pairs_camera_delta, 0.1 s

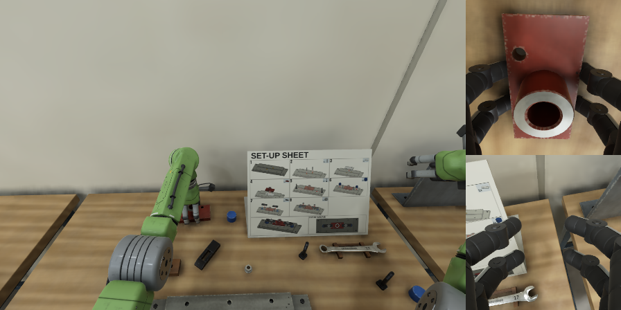R 526 43 576, 11 17 98, 99 8 -12, 39, tips 18 -28 147, 18 28 147, -18 28 147, -18 -28 147. L -152 220 800, 1 81 58, 11 58 -81, 57, tips 18 37 146, 18 -36 146, -18 -36 146, -18 37 146. Base. Camera 659, 0 -81 -58

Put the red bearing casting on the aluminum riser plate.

R: position x=+0 y=+0 z=+0 rotation rx=+0.0 ry=+0.0 rz=+0.0 grip=+1 thumb thumb_x=+0 thumb_y=+0 thumb_z=+0 index index_x=+0 index_y=+0 index_z=+0 middle middle_x=+0 middle_y=+0 middle_z=+0 ring ring_x=+0 ring_y=+0 ring_z=+0 | L: position x=-1 y=-5 z=-3 rotation rx=+0.0 ry=+0.0 rz=+0.0 grip=-15 thumb thumb_x=+0 thumb_y=-29 thumb_z=-8 index index_x=+0 index_y=+42 index_z=-15 middle middle_x=+0 middle_y=+41 middle_z=-15 ring ring_x=+0 ring_y=-42 ring_z=-15 | base forward=+0 left=+0 turn_left=+0.0
